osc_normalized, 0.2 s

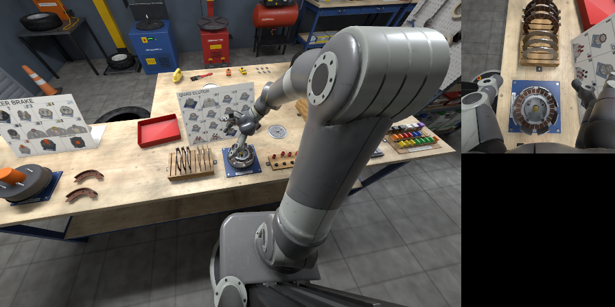R 483 143 177, -7 59 -80, 99 12 0, 134, tips 0 -81 176, 30 125 157, 0 77 178, -30 124 157. Camera 12 154 745, 58 -2 -82, -4 -100 0

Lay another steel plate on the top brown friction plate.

[-0.014, 0.192, 0.051, -0.222, -0.023, 0.012, -0.77, 0.000, 0.000, 0.000, 0.000, 0.001, -0.007, 0.000, 0.029, -0.005, 0.000, 0.000, -0.007]
